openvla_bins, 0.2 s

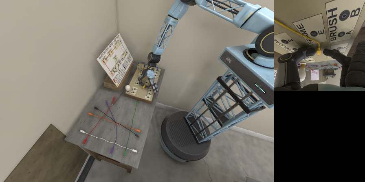R 69 -41 1152, -26 85 46, 81 45 -37, 22, tips 0 -24 158, 30 122 159, 0 22 160, -30 125 157. Base. Camera 1732, 6 -61 -79

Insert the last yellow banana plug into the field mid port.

128 129 130 128 128 128 38 128 128 128 128 128 128 128 128 128 128 128 128 128 128 128
